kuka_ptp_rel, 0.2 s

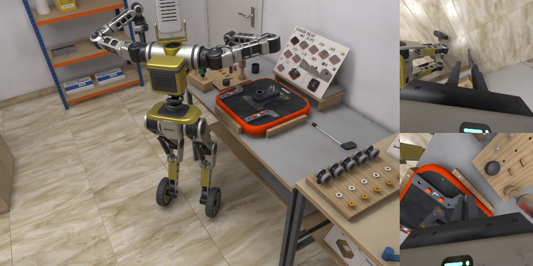R joints 102 61 -106 129 -88 83 141, 340 -221 180, 0 -1 -100, 96 26 0, 10. L joints 98 78 -68 121 108 -115 -33, 317 333 331, 0 0 -100, 98 18 0, 26. Torso joints 393. Base. Camera -1391 -682 1127, 73 29 -62, 32 -94 -7

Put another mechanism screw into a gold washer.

R: PTP_REL {A1 0.04, A2 0.00, A3 0.02, A4 0.08, A5 0.02, A6 0.07, A7 0.07}
R: GRIP(0.0)
L: PTP_REL {A1 -0.08, A2 0.05, A3 -0.03, A4 -0.05, A5 -0.08, A6 0.09, A7 -0.12}
SET_base({forward 0.0, left 0.0, turn_left -4.30})
